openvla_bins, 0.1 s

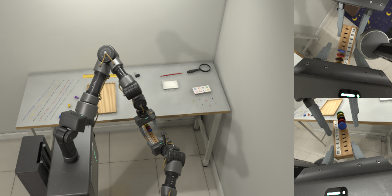R 37 243 1684, -42 -17 89, 86 -38 34, 50. L 16 186 1693, 28 81 52, -86 45 -25, 70. Camera 1519, -1 -68 -74

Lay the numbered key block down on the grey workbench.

128 128 128 128 128 128 92 127 130 127 126 124 131 162
